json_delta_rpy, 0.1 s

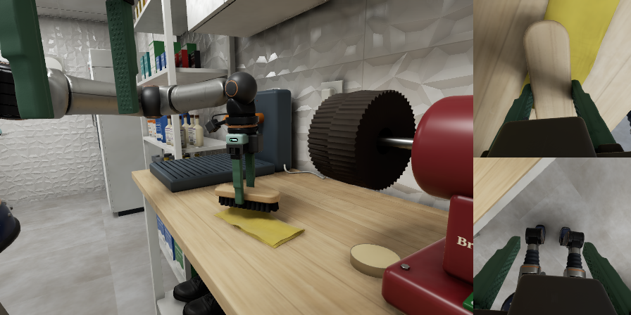R 409 40 1108, 0 0 -100, 0 -100 0, 80. L 436 413 906, 1 0 -100, -20 -98 -1, 45. Camera 582 -139 1100, -28 94 -19, 96 28 -4

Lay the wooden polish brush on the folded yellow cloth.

{"left": {"position": {"x": -0.2, "y": 0.4, "z": -3.3}, "grip": 0.49}}
